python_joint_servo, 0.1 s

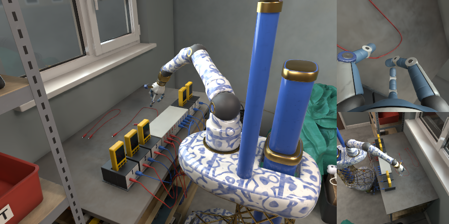R joints 51 62 21 66 0 31 23, 635 -390 843, 48 -4 -88, 33 -92 22, 55, tips 0 -51 147, -9 -5 131, -39 23 146. Torso joints 528. Base. Camera -129 816 1501, 42 -78 -47, -89 -46 -4
arm.servo_j([0.890, 1.081, 0.366, 1.151, -0.007, 0.540, 0.404])
arm.gripper.move(0.055)
arm.move_thumb(0.000, -0.051, 0.147)
arm.move_index(-0.009, -0.005, 0.131)
arm.move_middle(-0.039, 0.023, 0.146)
torso.move(0.528)
base.move(0.000, 0.000, 0.000)

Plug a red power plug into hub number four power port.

arm.servo_j([0.934, 1.028, 0.441, 1.321, 0.019, 0.448, 0.348])
arm.gripper.move(0.061)
arm.move_thumb(0.000, -0.052, 0.147)
arm.move_index(-0.017, -0.010, 0.119)
arm.move_middle(-0.039, 0.023, 0.147)
